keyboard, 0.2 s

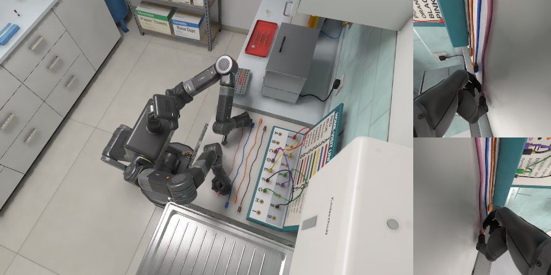R -26 1218 268, -39 58 -71, 88 0 -48, 2, tips 16 35 106, 19 58 108, 7 45 63, -10 43 56, -22 42 51. L 125 1218 702, 12 58 80, -99 0 15, 2, tips 17 -35 106, 19 -58 108, 6 -45 63, -10 -43 56, -21 -42 51. Base. Camera 1222, -6 90 43, 100 7 0

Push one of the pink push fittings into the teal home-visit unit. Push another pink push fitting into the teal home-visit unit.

R> d3 r15 s2 i4 e1 l3 x2 middle 0 0 -1 L> d2 r16 s4 k4 x2 index 0 -1 1
